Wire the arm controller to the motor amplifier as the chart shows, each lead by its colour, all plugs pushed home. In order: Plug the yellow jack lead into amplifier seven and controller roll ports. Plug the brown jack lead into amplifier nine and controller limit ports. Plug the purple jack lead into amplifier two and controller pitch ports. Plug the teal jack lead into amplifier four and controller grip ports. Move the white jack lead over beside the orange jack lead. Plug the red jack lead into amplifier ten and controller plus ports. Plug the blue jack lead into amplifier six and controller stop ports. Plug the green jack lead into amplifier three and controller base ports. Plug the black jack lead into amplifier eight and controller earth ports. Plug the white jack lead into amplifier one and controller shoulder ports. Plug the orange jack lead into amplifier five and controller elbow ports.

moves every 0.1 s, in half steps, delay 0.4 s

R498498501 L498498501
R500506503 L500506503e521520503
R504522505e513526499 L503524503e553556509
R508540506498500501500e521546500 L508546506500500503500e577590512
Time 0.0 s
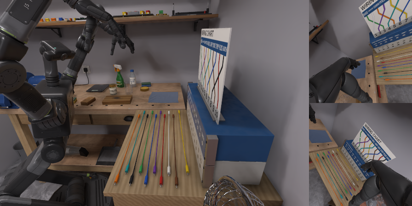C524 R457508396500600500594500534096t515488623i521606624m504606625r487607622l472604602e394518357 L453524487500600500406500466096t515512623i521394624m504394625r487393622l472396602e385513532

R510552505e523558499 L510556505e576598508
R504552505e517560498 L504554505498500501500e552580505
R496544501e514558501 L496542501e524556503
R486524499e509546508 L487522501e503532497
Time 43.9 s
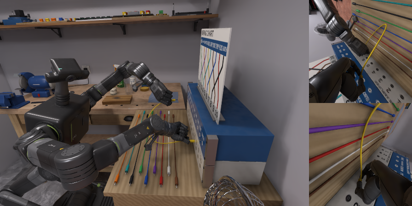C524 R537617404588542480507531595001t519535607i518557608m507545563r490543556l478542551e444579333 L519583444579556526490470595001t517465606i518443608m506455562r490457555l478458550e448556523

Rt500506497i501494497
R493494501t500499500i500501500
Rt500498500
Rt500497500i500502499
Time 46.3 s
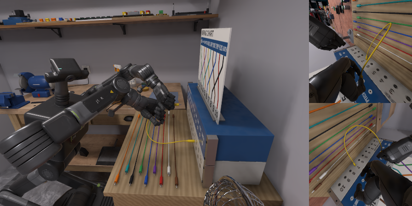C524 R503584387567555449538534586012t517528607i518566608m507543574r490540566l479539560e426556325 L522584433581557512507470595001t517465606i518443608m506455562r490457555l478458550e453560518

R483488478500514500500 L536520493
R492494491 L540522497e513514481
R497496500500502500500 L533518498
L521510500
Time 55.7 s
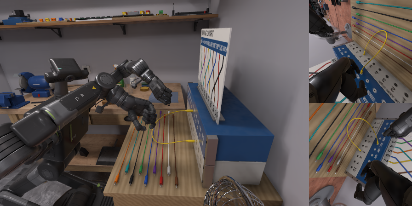C524 R493578370549556434563530572012t517528607i518566608m507543574r490540566l479539560e416554319 L516578443579554528491465593012t518472606i517434608m506456574r490460566l479461559e449554520

R517504486503526495500 L498502547492458497500
R517502486503526495500 L498502547490458495500
R517502486503526495500 L499504548492458494500
R518502484503526495500 L498504547493460495500e493490498
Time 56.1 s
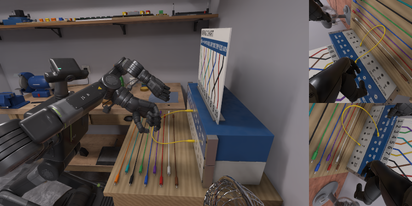C524 R496579367540556428574526562012t517528607i518566608m507543574r490540566l479539560e418553321 L514579453570554546465469589012t518472606i517434608m506456574r490460566l479461559e444550523

R517504483503526495500 L498504547492460497500
R517504483502526493500e516492521 L499502548492460497500
R518512484502526493500 L502510546492458494500
R521524487502526493500 L507526542493458492500
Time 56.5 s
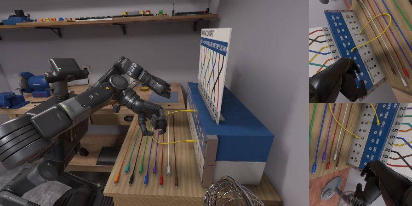C524 R500580363528557423585523548012t517528607i518566608m507543574r490540566l479539560e421552325 L514580463557555561440476577012t518472606i517434608m506456574r490460566l479461559e443549524

R522548489503526492500 L515550532493460492500
R525570492502524487500 L523572523495460491500
R525584492502524487500 L526584517495462488500e536526466
R525588492502524487500 L526588515495462488500e538530462
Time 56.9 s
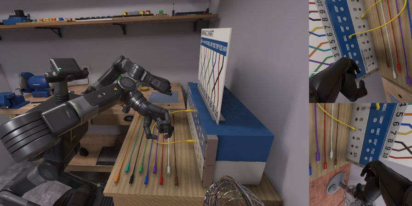C524 R503582360516558420593518532012t517528607i518566608m507543574r490540566l479539560e425551329 L513582473540558572420483558012t518472606i517434608m506456574r490460566l479461559e442548523

R520574496501520489500 L522572513496468490500e534530465
R514554498501514492500 L515554508498478491500e527528474
R507528499500508494500 L508528506498488494500
R500510500
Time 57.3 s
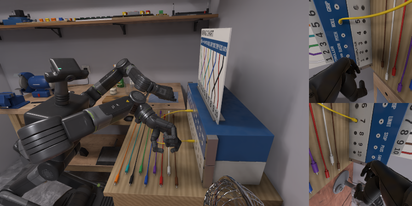C524 R508597358506559419598511515012t517528607i518566608m507543574r490540566l479539560e431556332 L518597478523559578407490535012t518472606i517434608m506456574r490460566l479461559e448552519

R497500500 L498500501500498500500
hold
hold
hold
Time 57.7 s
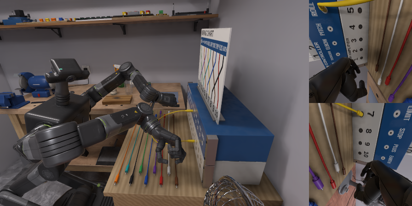C524 R511607357502559419600505506012t517528607i518566608m507543574r490540566l479539560e437561334 L520607479514559579402495521012t518472606i517434608m506456574r490460566l479461559e453557514

hold
R503510500499502498500e508502509 L503510500500498497500
R507524499500504497500e513508512 L508526501499492496500
R516546497500508494500e524524516 L516548500499488496500
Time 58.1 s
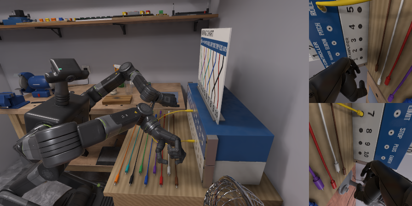C524 R511607357502559419600505506012t517528607i518566608m507543574r490540566l479539560e437561334 L520607479514559580402495521012t518472606i517434608m506456574r490460566l479461559e453557514

R521560497500510494500e526530515 L519560497499484496500
R519560497500508494500 L519560497499486493500
R511550498500506494500 L513550499500490494500
R503538500 L503538500500494497500
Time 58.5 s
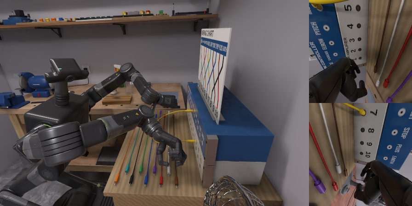C524 R512610357501559419600504504012t517528607i518566608m507543574r490540566l479539560e438562335 L522610479512559580402497518012t518472606i517434608m506456574r490460566l479461559e454558513

R500528500 L500528500
R498520501 L497522500
R498514501 L498514501
L498506501
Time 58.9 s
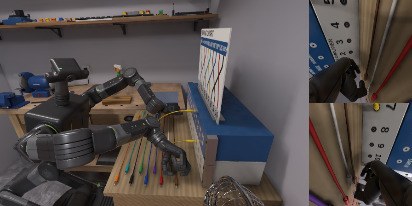C524 R516622356499559419600500499012t517528607i518566608m507543574r490540566l479539560e443567338 L525622479507559581400500509012t518472606i517434608m506456574r490460566l479461559e459565507

R497502500
Rt501500500i500500499 L498502501
Lt501500501
hold
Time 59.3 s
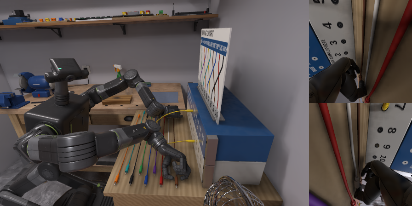C524 R516626357499559419600500499012t517528606i517566608m507543574r490540566l479539560e444570338 L525626479507559581400500508012t517472606i517434608m506456574r490460566l479461559e460568507

Rt501505500i500495500 Lt501496501i501505500
hold
R500502500 Lt501496500i501505500
Ri501495500 Lt501497500i501505500
Ri501495500 Li501505500
Rt501501500i501495500 Lt501498500i501505500
